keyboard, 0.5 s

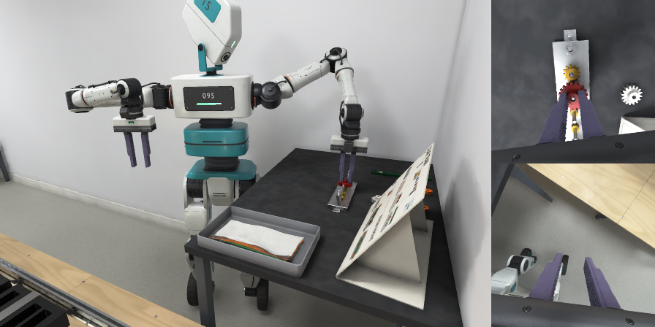R -380 356 983, -1 100 0, -100 -1 8, 40. L 378 473 1066, 0 100 0, 93 0 -38, 19. Base. Camera 538, -1 35 94, 100 3 0

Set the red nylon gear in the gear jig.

L> f10 x19
